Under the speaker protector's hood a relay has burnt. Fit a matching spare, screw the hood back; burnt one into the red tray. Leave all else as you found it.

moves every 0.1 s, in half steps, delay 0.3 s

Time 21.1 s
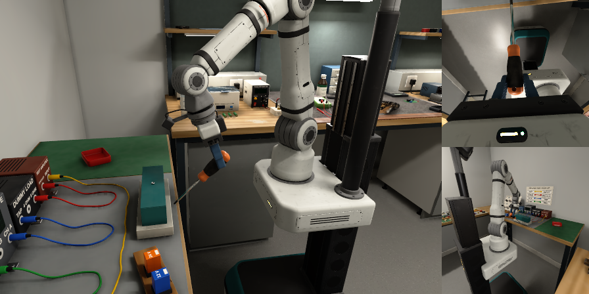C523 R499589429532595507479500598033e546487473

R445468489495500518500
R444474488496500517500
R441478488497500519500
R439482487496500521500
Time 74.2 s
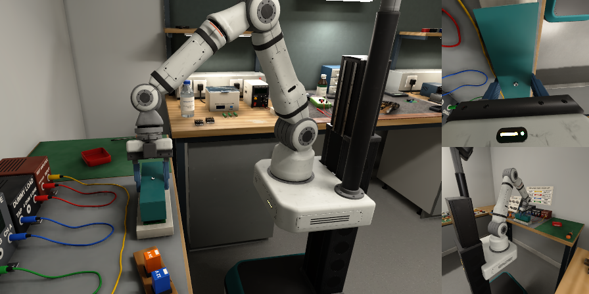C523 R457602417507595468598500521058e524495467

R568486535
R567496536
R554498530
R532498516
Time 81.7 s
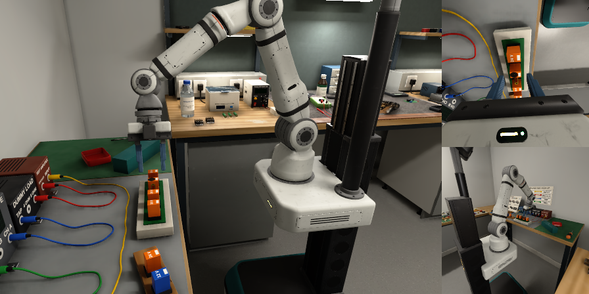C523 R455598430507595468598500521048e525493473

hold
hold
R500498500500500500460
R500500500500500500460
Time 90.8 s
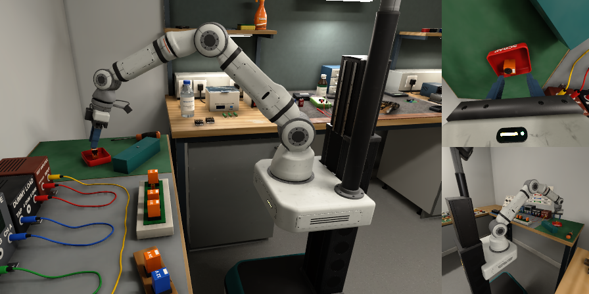C523 R388605493470595487544502410048e492515492

R562482397516466505500
R562484397514466504500
R563486395511466505500
R563488395509464504500
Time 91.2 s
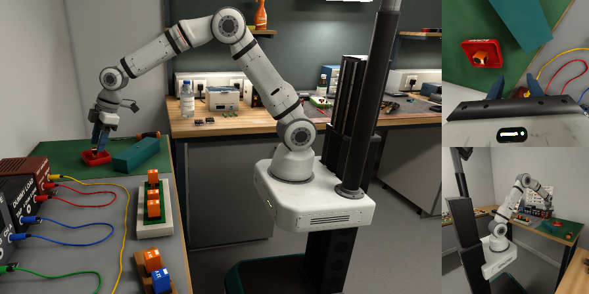C523 R401598471467594491563515424048e503505483

R564494394508464503500
R564496394508462503500
R565498392506462502500
R565498392504460500500
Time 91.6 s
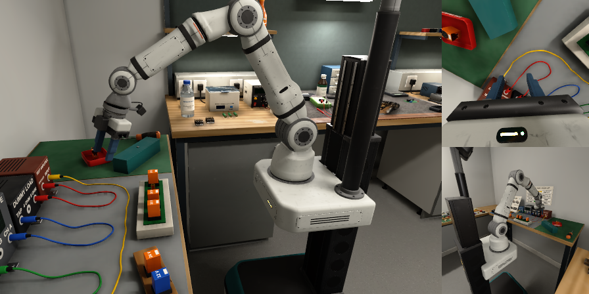C523 R413596452466594491577522441048e514499475

R565500392504460498500
R564500394504460498500
R567500393502460497500
R568500391500460493500
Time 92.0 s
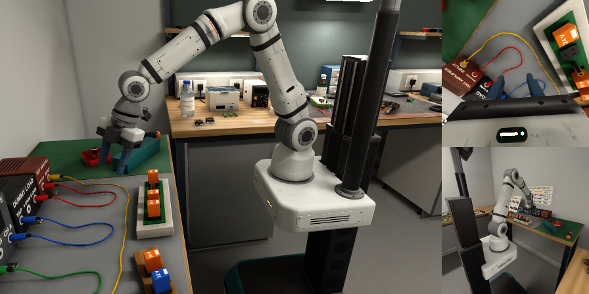C523 R426596430468594487590526465048e521496468

R568498391498458489500
R568500391496458483500
R569500392496456481500
R572498392495456478500
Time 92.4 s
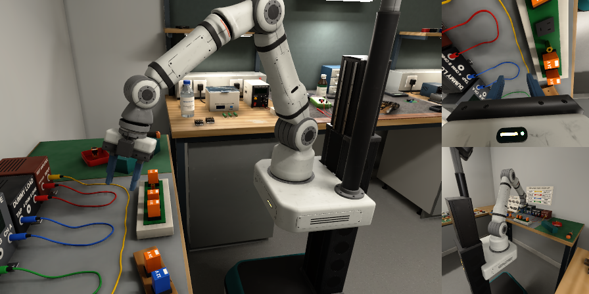C523 R442596405476595480597523496048e525496462

R571496394494456477500
R568496399494460477500
R555498419494468480500
R540500442495476485500
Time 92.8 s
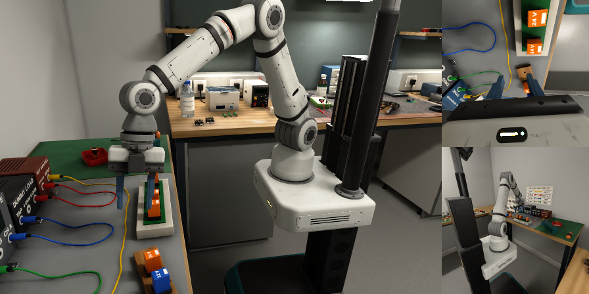C523 R456595382497596473596511526048e524499453

R521498471
R508498488498496496500
hold
hold
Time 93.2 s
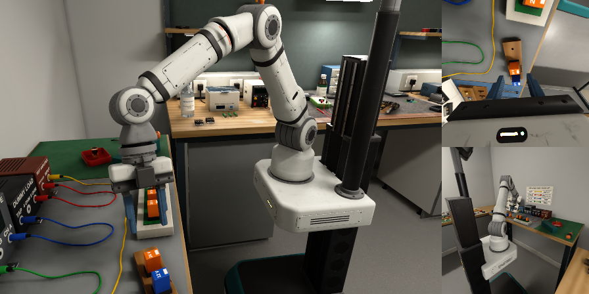C523 R466595368513595472590501545048e521504444

R499500502
hold
hold
R499500502
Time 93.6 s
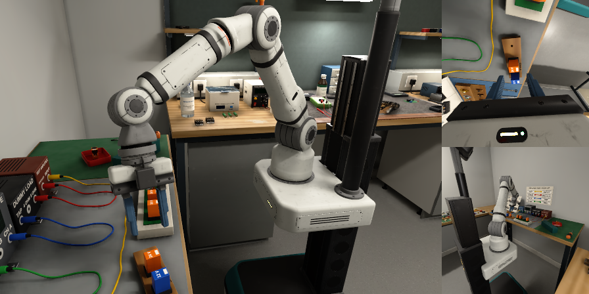C523 R467595367515594471589500546048e520505444

hold
hold
hold
R499524494
R498550489
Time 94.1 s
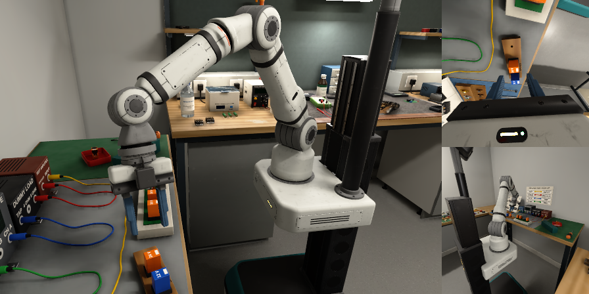C523 R467595367515594471589500546048e520505444

R500568481
R506566480
R508554484
R507540490
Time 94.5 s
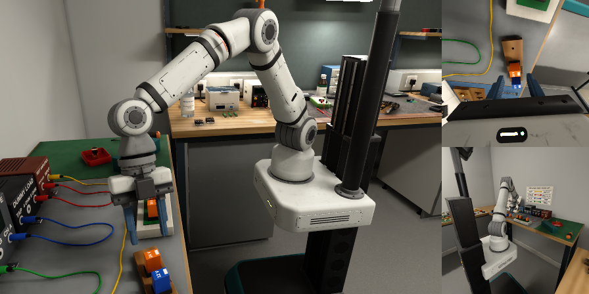C523 R466601366515594471589500546048e519506442

R503520495
hold
hold
R500498500500500500460
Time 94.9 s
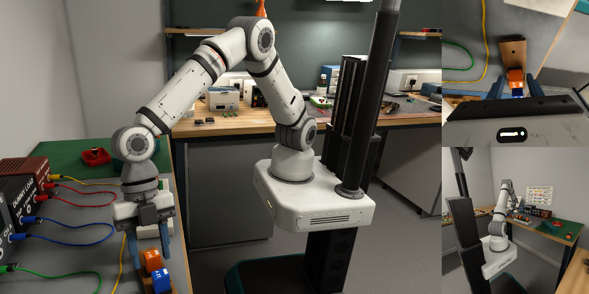C523 R467611363515594471589500546048e516511438

R500498500500500500460
R500500500500500500460
hold
R500500500500500500462
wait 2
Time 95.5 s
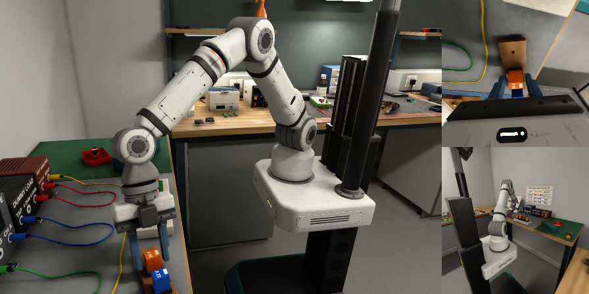C523 R468612362515594471589500546038e516511437

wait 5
R500498500
hold
hold
hold
R501482498
R500460500
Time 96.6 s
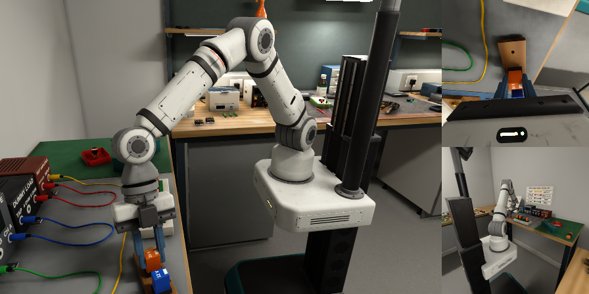C523 R468612362515594471589500546027e516511437

R500436504501500503500
R496426517502502508500
R488426545504506524500
R477434576506512539500
R471444600507516545500
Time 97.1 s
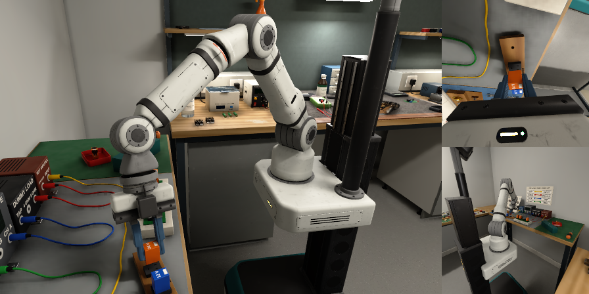C523 R468607362515594471589500546027e518509439

R468456613507516540500
R468474620508516529500
R473488623506516513500
R477502623502516497500
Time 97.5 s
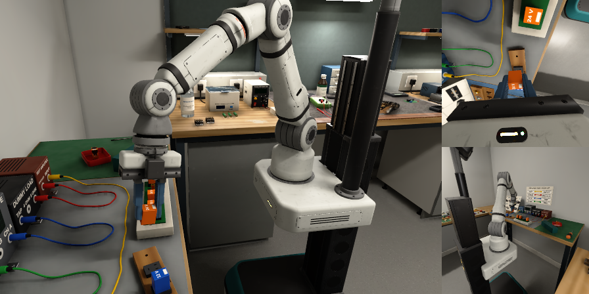C523 R464591376491596474590520540027e529497451

R480512623499514483500
R483522618492512468500
R489528609486510460500
R491526587486506460500
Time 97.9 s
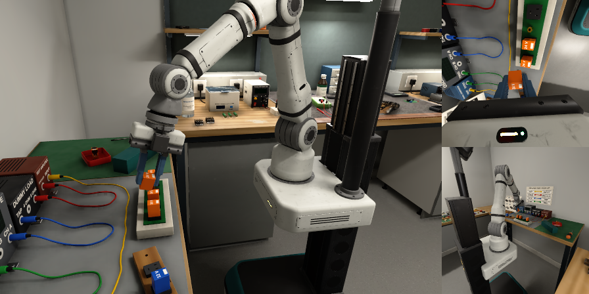C523 R458588401477595478591529531027e537490465

R494520561487504468500
R498510529493502481500
hold
R502500501
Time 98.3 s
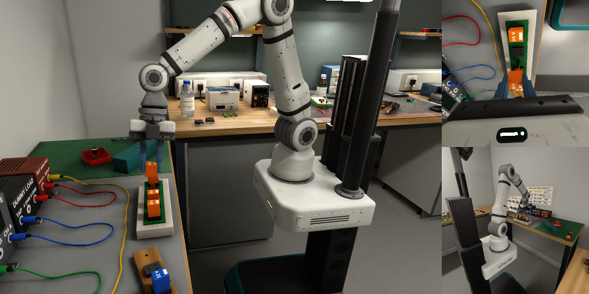C523 R456592421496596472597510523027e531491472

hold
hold
hold
R499524502
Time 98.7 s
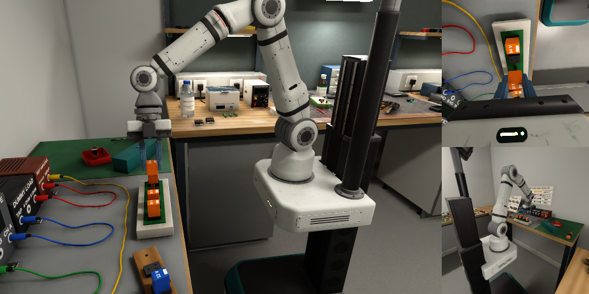C523 R455594427507595468598500522027e527492473

R499548502
R499554502
R499540502
R499522502
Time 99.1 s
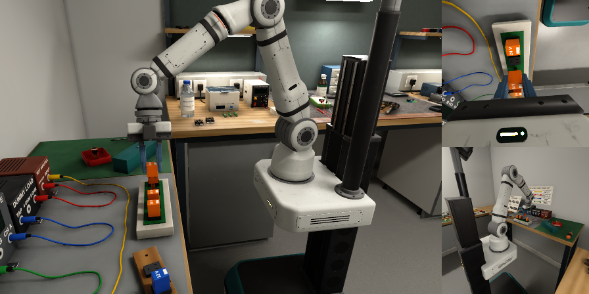C523 R455595427507595468598500522027e526493472

hold
hold
hold
R502500501
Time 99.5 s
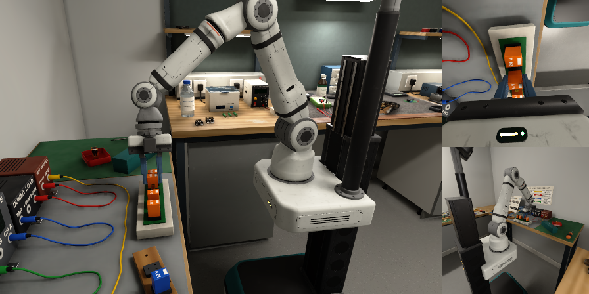C523 R455605427507595468598500522027e522495471

R502502501
R502504501
R500506500
R500508500
R500510500
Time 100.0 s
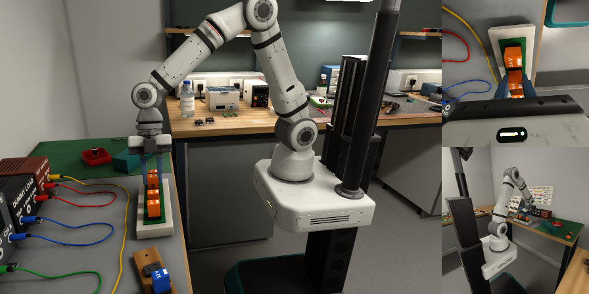C523 R455605427507595468598500522027e522495471

R500512500
R500516500
R500518500
R500520500
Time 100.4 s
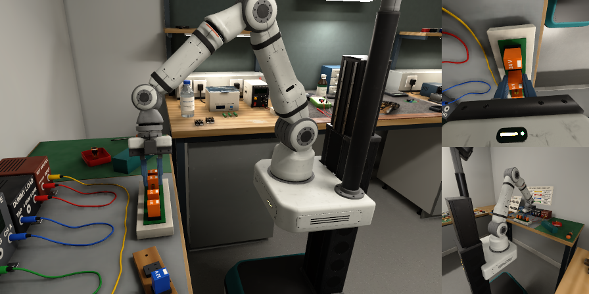C523 R455606427507595468598500522027e521495471

R500522500
R500522500
R500518500
R500516500
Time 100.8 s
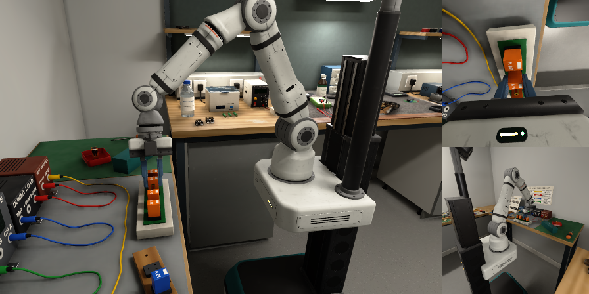C523 R455607427507594468598500522027e521495471

R500510500
R500502500
R500498500
R500492500
hold
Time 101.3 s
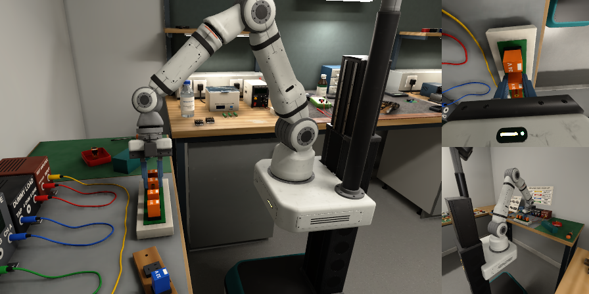C523 R455608427507594468598500522027e520496470

hold
R502498501
hold
hold
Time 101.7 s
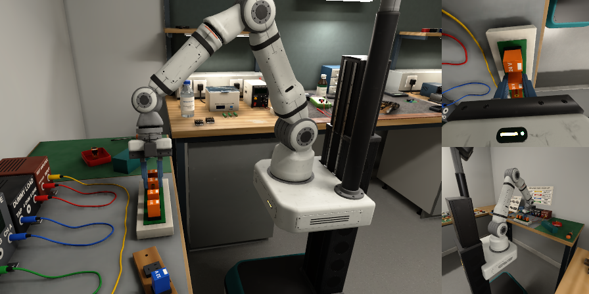C523 R455608427507595469598500522027e521495470

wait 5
R500500500500500500521
hold
hold
hold
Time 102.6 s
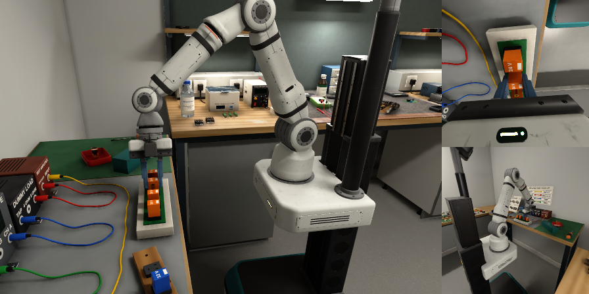C523 R455608427507595468598500522027e521495470

hold
hold
hold
hold
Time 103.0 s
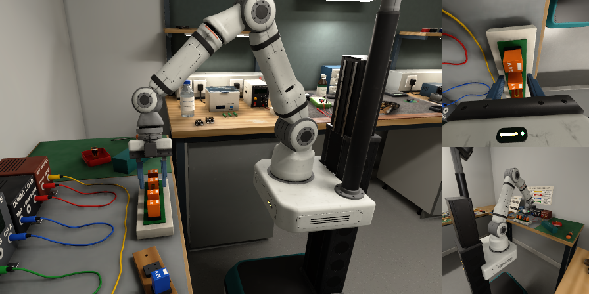C523 R455608427507595468598500522048e521495470

R500468500
R500438504501502503534
R491428521505506508500
R482442543511512516500
R463466579521522530500
R453484610527530539500
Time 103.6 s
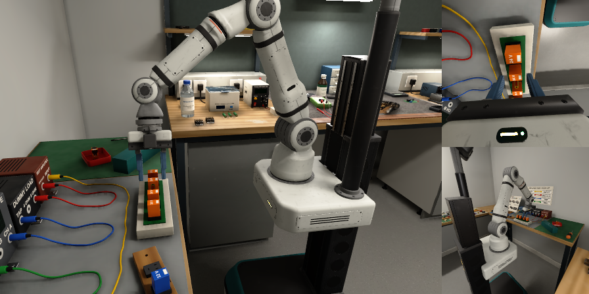C523 R455600428505595469598502521048e524494472

R446492625524532537500
R446496627519532526500
R449498627512530515500
R453502624504528505500
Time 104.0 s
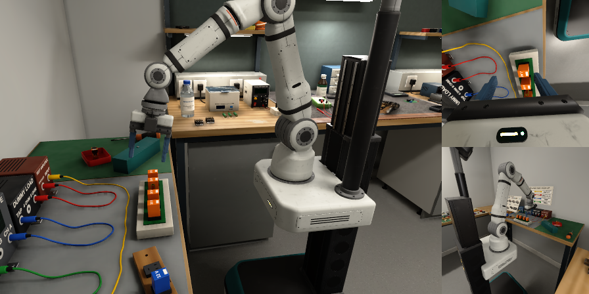C523 R447593445481597484598520506082e534489477

R455506621492526495500
R459512619483524486500
R460516614474522478500
R463518605467518474500
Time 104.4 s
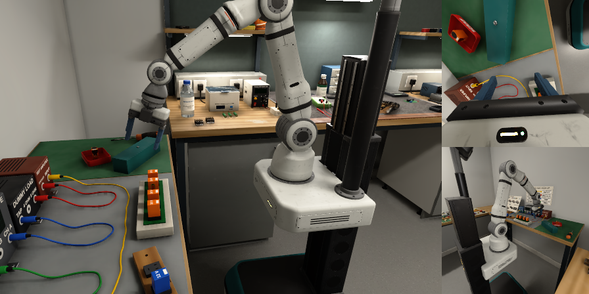C523 R437593471470595494595529488082e535489482

R472516584467512477500
R481512559473508483500
R490504530485506490500
hold
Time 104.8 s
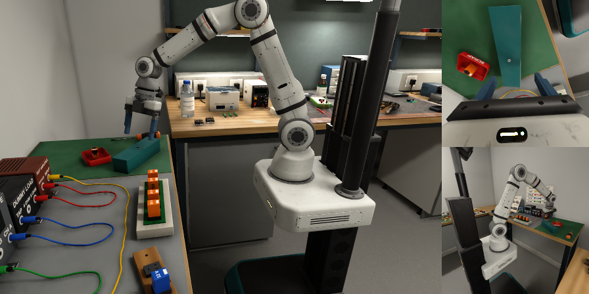C523 R429596493484596478595509470082e521494491

R500500500500500500500
hold
hold
hold
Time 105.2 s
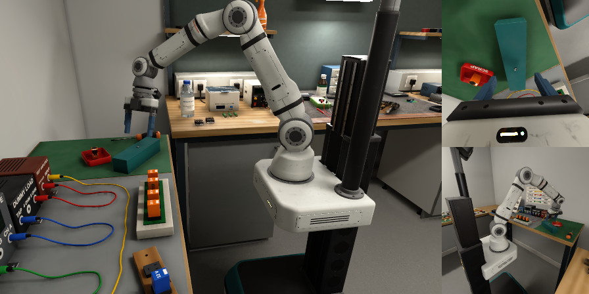C523 R427597499489594469594500466082e514498498

hold
R496522495
R493548488
R492566483
R493566481
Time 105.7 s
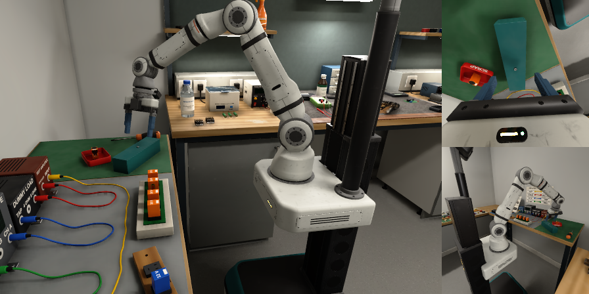C523 R427597499489594469594500467082e514498497

R495556482
R495540485
R498520492
hold
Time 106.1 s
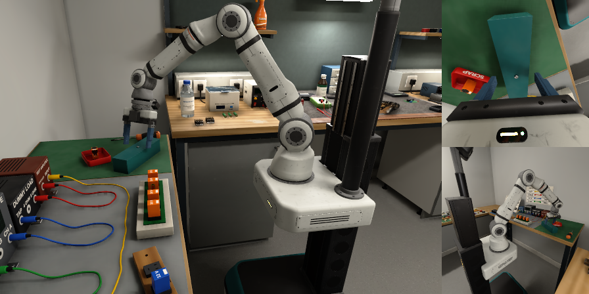C523 R426609496489595469594500467082e508502497

R502500501
R500500500500500500471
R500500500
hold
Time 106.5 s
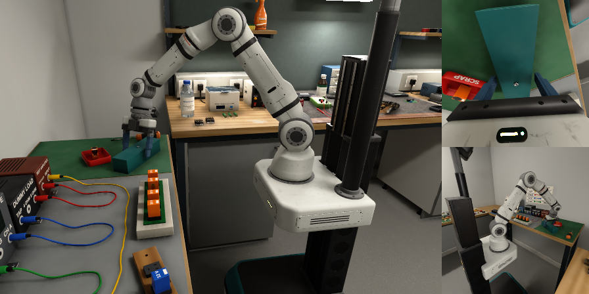C523 R425614494489595469594500467082e505504497

hold
hold
hold
hold
